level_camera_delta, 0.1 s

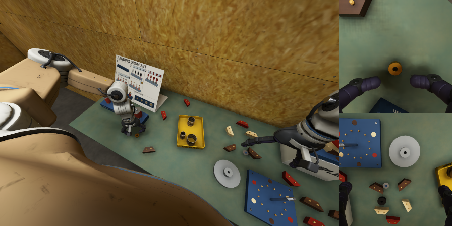R 338 391 130, 0 100 0, -88 0 47, 126, tips 0 -74 146, 0 74 147. L -203 607 328, 0 100 -1, -98 0 -18, 38, tips 0 27 130, 0 -28 130. Base. Head 28 51. Camera 653, 0 78 62, 100 0 0

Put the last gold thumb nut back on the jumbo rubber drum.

R500500500 L500510500500500499499t500500500i500501500 B500500500
